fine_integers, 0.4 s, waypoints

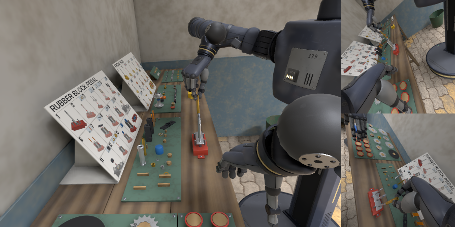R 432 -125 198, 0 0 -100, 94 34 0, 0, tips 16 37 125, 16 57 126, 6 44 66, -10 41 59, -22 41 53. L 496 265 140, 1 0 -100, 11 99 0, 96, tips 15 12 123, 21 -106 124, 4 -106 125, -13 -107 122, -28 -104 102. Base. Camera 708 494 447, -24 -87 -42, -95 30 -7
43225,-12514,19750,18013,25722,-81,0,1583,3706,12472,1634,5704,12600,634,4412,6572,-1046,4150,5875,-2176,4057,5302,49603,26463,14047,1702,31278,27,9600,1503,1199,12308,2111,-10566,12424,401,-10620,12530,-1256,-10691,12154,-2816,-10437,10222,0,0,0

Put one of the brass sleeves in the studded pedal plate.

42875,-12628,16752,17869,25520,552,0,1620,4522,12262,1742,4925,12360,627,4397,6586,-1061,4166,5865,-2135,4064,5320,49600,26458,14048,1704,31278,27,9600,1502,1198,12309,2112,-10566,12424,401,-10620,12530,-1256,-10691,12154,-2816,-10436,10223,0,1,-1
